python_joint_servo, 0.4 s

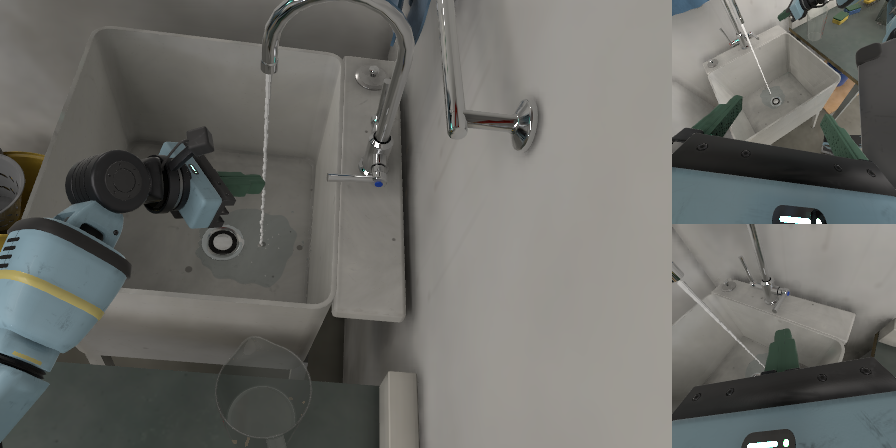R joints 115 103 -69 132 -124 57 48, 484 -494 1020, 84 -19 -51, -17 -98 9, 0. L joints 122 28 -32 131 -81 88 13, 336 31 1170, 24 -77 -59, -95 -7 -30, 110. Torso joints 324. Camera 167 -874 1702, 44 32 -84, 73 -68 12
right.servo_j([2.005, 1.797, -1.209, 2.309, -2.173, 0.990, 0.836])
right.gripper.move(0.000)
left.servo_j([2.125, 0.487, -0.558, 2.293, -1.419, 1.532, 0.225])
left.gripper.move(0.110)
torso.move(0.324)

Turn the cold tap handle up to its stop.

right.servo_j([1.916, 1.473, -1.265, 2.166, -2.512, 1.220, 1.301])
